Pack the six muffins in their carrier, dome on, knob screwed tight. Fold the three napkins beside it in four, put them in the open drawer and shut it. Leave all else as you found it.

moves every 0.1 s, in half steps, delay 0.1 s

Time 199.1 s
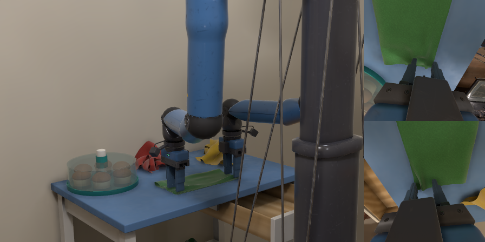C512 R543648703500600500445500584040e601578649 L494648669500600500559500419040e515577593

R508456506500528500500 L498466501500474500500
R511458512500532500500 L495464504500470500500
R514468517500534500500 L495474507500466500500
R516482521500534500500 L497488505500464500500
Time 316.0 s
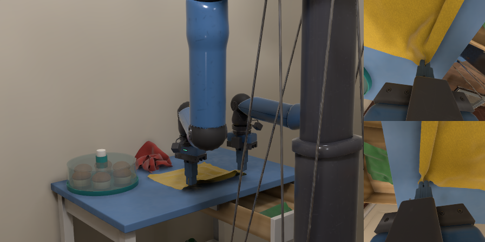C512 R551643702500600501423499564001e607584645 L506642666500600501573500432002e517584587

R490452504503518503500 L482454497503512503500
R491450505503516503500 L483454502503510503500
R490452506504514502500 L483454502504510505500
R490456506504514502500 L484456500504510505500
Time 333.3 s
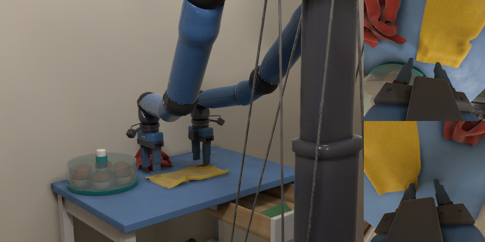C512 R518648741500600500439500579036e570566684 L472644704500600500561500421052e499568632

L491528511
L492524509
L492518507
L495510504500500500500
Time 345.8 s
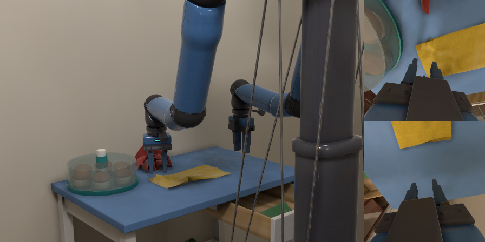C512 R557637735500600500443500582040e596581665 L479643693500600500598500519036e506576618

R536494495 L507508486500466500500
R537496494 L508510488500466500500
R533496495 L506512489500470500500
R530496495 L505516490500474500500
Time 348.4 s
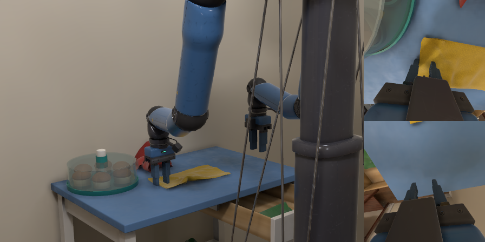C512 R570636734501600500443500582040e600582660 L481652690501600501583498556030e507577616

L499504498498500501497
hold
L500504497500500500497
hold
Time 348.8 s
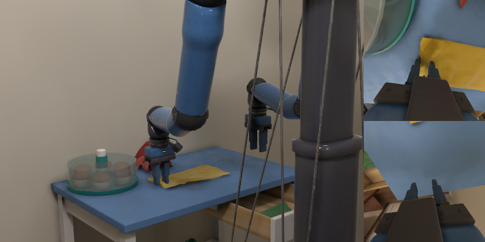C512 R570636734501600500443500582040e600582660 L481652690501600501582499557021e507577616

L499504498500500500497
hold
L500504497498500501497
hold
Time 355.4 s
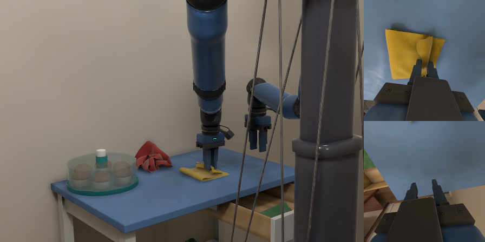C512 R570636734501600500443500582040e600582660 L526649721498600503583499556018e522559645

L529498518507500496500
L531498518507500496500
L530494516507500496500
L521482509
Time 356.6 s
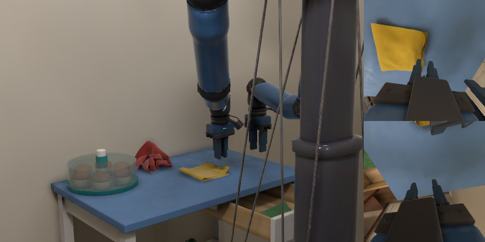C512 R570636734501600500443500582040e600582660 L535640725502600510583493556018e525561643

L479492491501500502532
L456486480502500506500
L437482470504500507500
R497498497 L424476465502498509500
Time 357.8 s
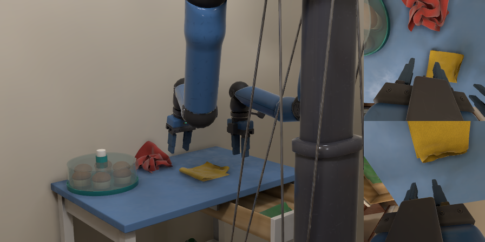C512 R548638720500600501443500582040e597582656 L491628711486596524585499553050e512577617

R431510454503500503500 L420482490515504511500
R432510456503500503500 L430484492514504509500
R437512462503500503500 L444486493509504508500
R447518467 L461490494507502505500
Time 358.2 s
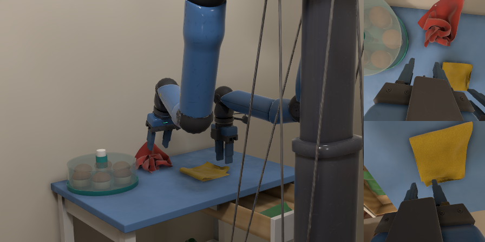C512 R533640710499600503443497582040e593582656 L474624708480592534587500550050e509579612

R467524478 L482496497
R488528492 L496498501501500502500
R499518498
R502504499501500502500
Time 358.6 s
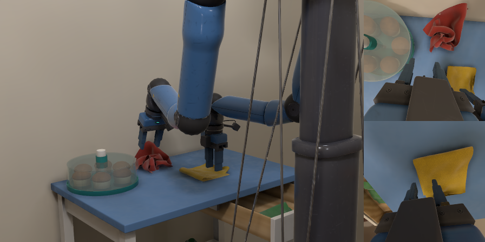C512 R527646706498600503443496582040e591582656 L470623708479591537587500549050e508579611

hold
hold
R499514498
R499528498
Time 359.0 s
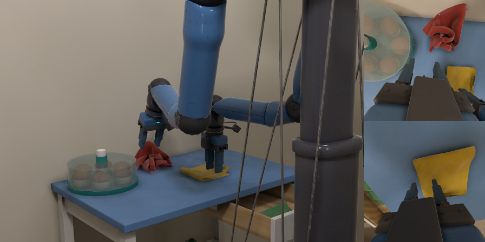C512 R527646706498600504443495582040e592582656 L470623708479591537587501549050e508579611

R500520500
R500506500
hold
hold
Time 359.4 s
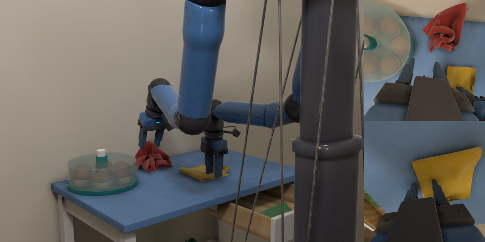C512 R527650705498600504443496582040e591582656 L470623708479591537587501549050e508579611

R500502500
R500506500
R500508500
R500508500
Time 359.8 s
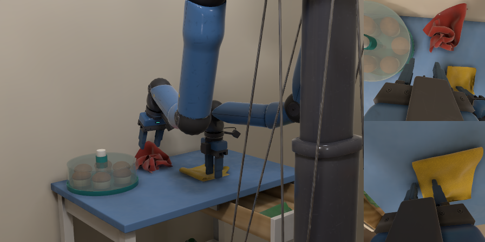C512 R527651705498600504443496582040e591582656 L470623708479591537587500549050e508579611

R500506500
R502504499
R502504499
hold
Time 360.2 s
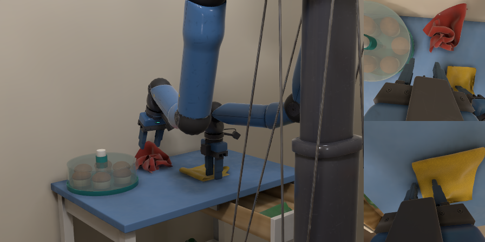C512 R527652705498600504443495582040e591582656 L471623708479591537587500549050e508579611

hold
R502504499499500498497
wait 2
R502504499500500500497
hold
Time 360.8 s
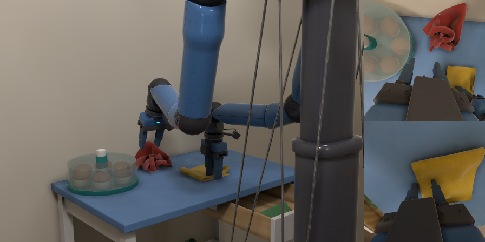C512 R527652705498600504443495582037e591582656 L471623708479591537587501549050e508579611

R502504499499500498497
hold
R503504497499500498497
hold
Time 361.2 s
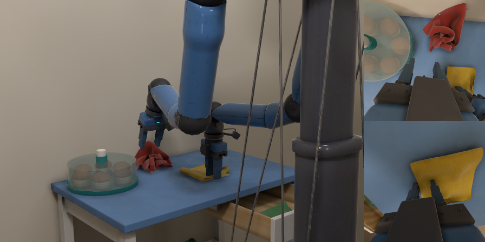C512 R527652706498600504443495582029e591582656 L471623708479591537587501549050e508579611

R503504497499500498497
hold
R503504497499500498497
hold
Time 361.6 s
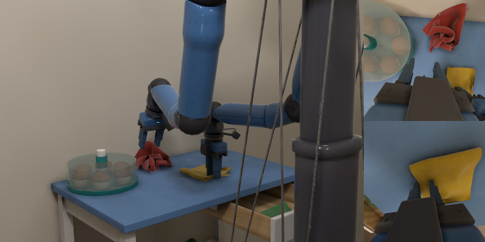C512 R527652705498600504443495582027e591582656 L470623708479591537587500549050e508579611

R502504499500500500497
hold
R503504497499500498497
hold
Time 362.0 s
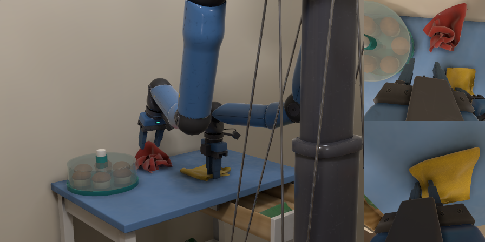C512 R527652705497600504443495582019e591582656 L471623708479591537587501549050e508579611

R502504499499500498497
hold
R502504499500500500497
hold
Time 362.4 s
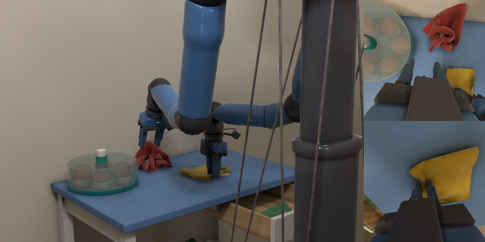C512 R527652705498600504443495582014e591582656 L470623708479591537587500549050e508579611

R504504499499500498497
hold
R502504499499500498497
hold
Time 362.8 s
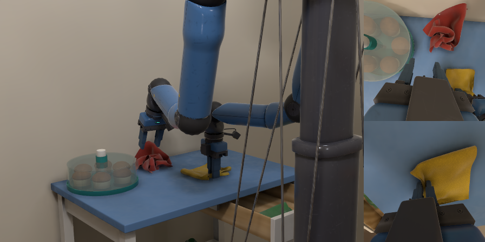C512 R527652705498600504443495582009e591582656 L470623708479591537587500549050e508579611

R502504499500500500497
hold
hold
hold
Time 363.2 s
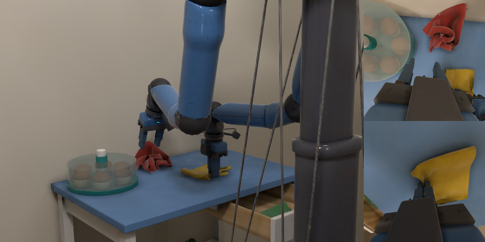C512 R527652705497600504444495582007e591582656 L471623708479591537587501549050e508579611

hold
hold
R503484500
R501462502
R500442503
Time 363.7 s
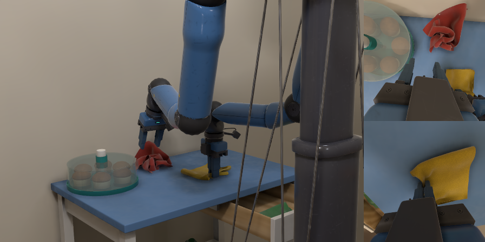C512 R527649706498600504443495582007e592582656 L470623708479591537587501549050e508579611

R501430504
R503424503501502502500
R507426499503506503500
R514432495505514503500
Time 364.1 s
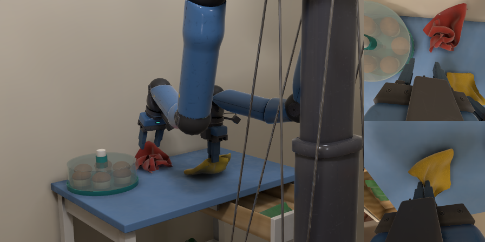C512 R527636706497600504444495583007e592582656 L470623708479591537587500549050e508579611

R520438493507522505500
R525446489507526508500
R531456487505526509500
R532470488504526507500
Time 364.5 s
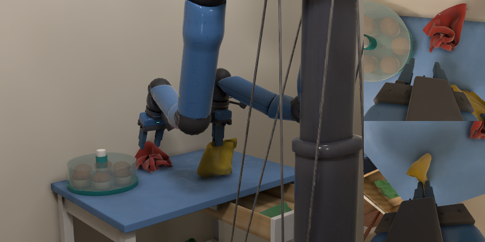C512 R532620704493599511460487591006e598583651 L470623708479591537587500549050e508579611

R532484488502526506500
R532492488501528507500
R535496488501528507500
R536498487502526506500
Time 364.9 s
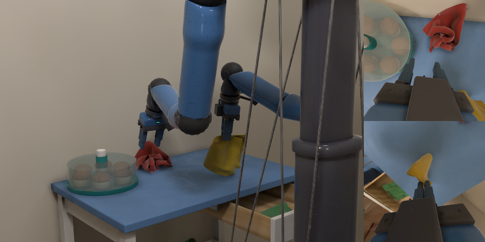C512 R539617702490598514480484597006e605584646 L470623708479591537587500549050e508579611

R536500487502526506500
R536500487501526507500
R538498486501526507500
R538498486501526507497
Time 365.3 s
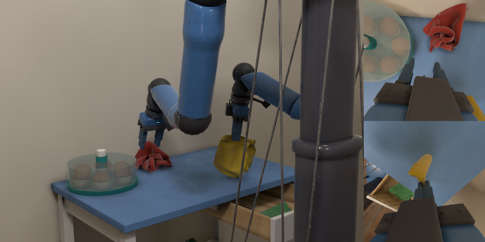C512 R548616699488598517501483599005e613583639 L470623708479591537587500549050e508579611

R536500487501526507500
R536500487502526506500
R538498488502526506500
R538498486501528507500
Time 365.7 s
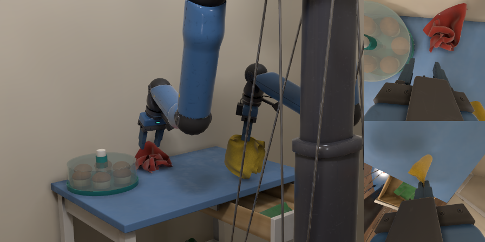C512 R556616696486597521522482596004e621582631 L470623708479591537587500549050e508579611

R538500486501528507500
R538502486502526506506
R539504484501526502500
R545506482502526496500
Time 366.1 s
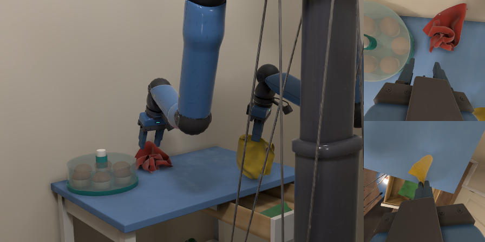C512 R564616693486596525542483589004e628579623 L470623708479591537587500549050e508579611

R548506479502526493500
R548508479501526492500
R550510478499528490506
R548510476499528490500
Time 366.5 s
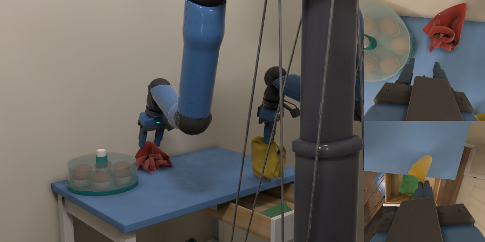C512 R575618688497596527559480579005e635575618 L470623708479591537587500549050e508579611

R546510476501526492500
R543508479501524492500
R540506481499520493500
R529506485499516496500
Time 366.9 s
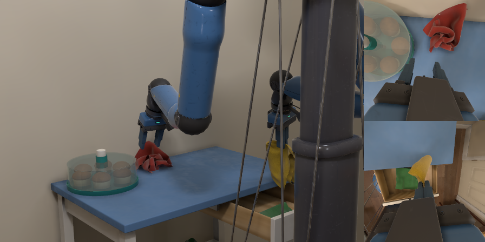C512 R585620683508596526571476566005e640572615 L471623708479591537587501549050e508579611

R522504489499512496500
R512502495500506497500
hold
hold
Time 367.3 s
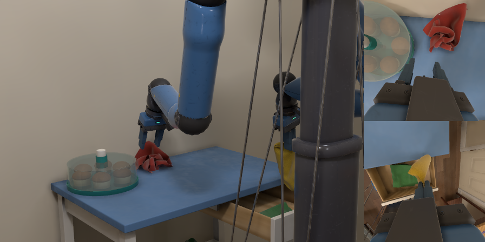C512 R589621682512596525575474561005e641571614 L470623708479591537587501549050e508579611

hold
hold
hold
hold
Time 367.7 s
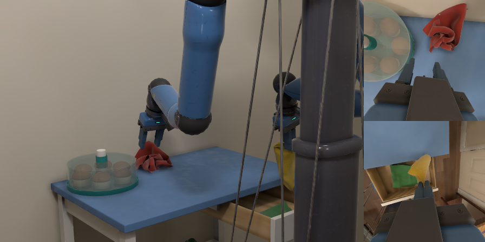C512 R589621682512596525575474561005e641571614 L470623708479591537587501549050e508579611

hold
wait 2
R502512493499502498500
R505524488496504495500
R507534483495504494500
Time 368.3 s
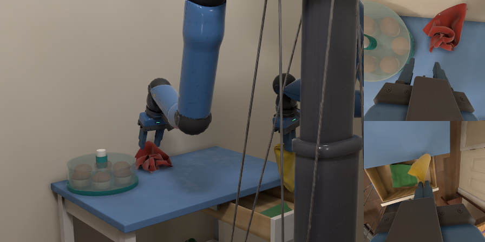C512 R589624680514596524576474560005e642571615 L470623708479591537587501549050e508579611

R507542483495506494500
R507544483495506494500
R502544485496504493500
R498546489496502493500
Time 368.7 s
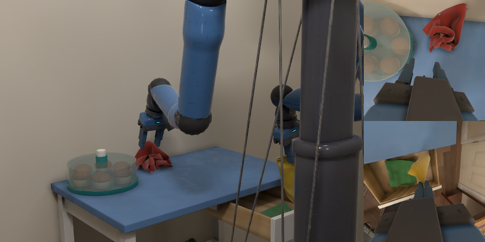C512 R591633677520596520576472558005e643572618 L471623708479591537587501549050e508579611

R496546493498500494500
R493544492499500496500
R491544492500500494500
R485542492502500493500
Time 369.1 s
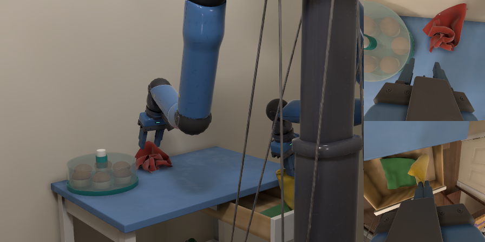C512 R589644675525595519575469558005e642574623 L470623708479591537587501549050e508579611

R481540487503500495500
R478538484505500496500
R478536484505500496500
R476534484503500495500
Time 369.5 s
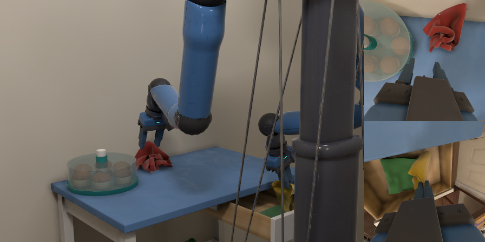C512 R585653672529593522574464557005e640577632 L471623708479591537587501549050e508579611

R476534481503500495500
R474536483502500496500
R474536483503500497500
R474534483503502497500
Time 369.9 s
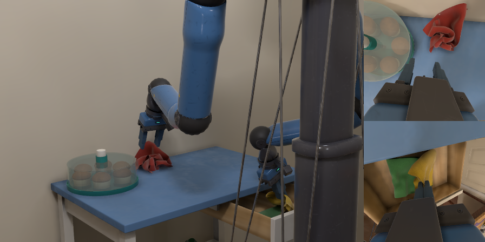C512 R579661668532591525572460556005e633580639 L470623708479591537587501549050e508579611

R477534483502500496500
R478534484
R481530487502500499500
R484522490
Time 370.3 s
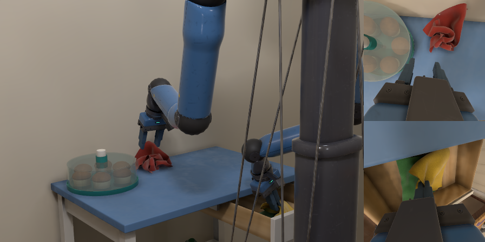C512 R574669665534590526571457555005e626582642 L470623708479591537587501549050e508579611

R489514494502500499500
R495508497
hold
hold
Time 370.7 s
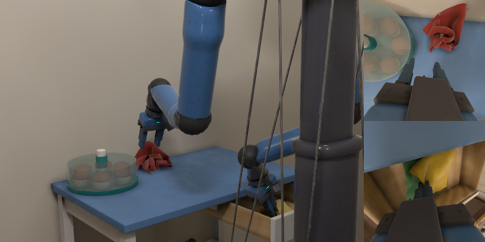C512 R573671664535590527571456555005e623582643 L470623708479591537587501549050e508579611

hold
hold
R502500499500500500517
hold
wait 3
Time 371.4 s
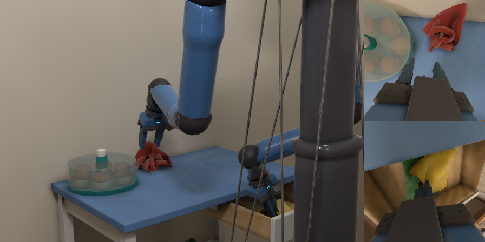C512 R573671664535590526571456555007e623582643 L470623708479591537587501549050e508579611

hold
hold
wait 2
R490500495
R477500486
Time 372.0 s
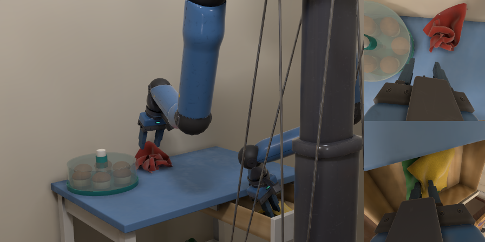C512 R573671664535590526571456555022e623582643 L470623708479591537587501549050e508579611

R472488480498500501500
R472468480495500504500
R482452489494500508500
R497442500492502509500
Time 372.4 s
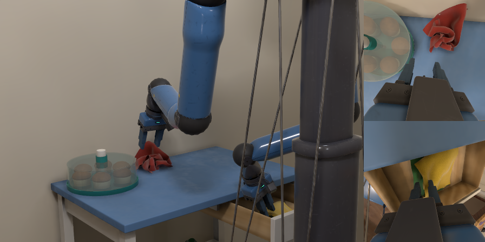C512 R567666660533591525572459556022e622582644 L470623708479591537587500549050e508579611

R509442511489502512500
R516446521489500515500
R521446527491500514500
R521446527491500514500
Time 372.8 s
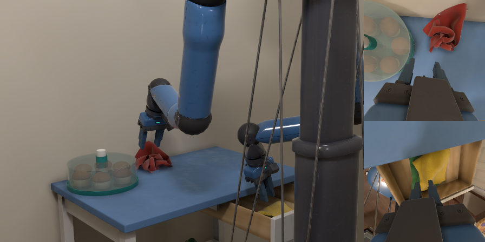C512 R569653663523596517576471558022e633580639 L471623708479591537587501549050e508579611

R520450525491500514500
R518456524491500511500
R516464518492500509500
R512472514495500507500
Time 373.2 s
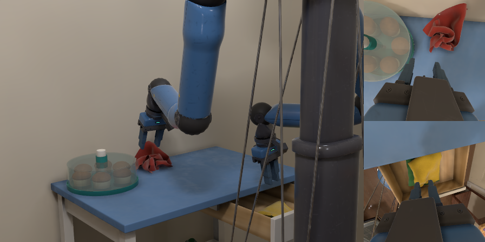C512 R573643668514599510578483560022e638577630 L470623708479591537587500549050e508579611

R506482510498500504500
hold
R500500500
hold
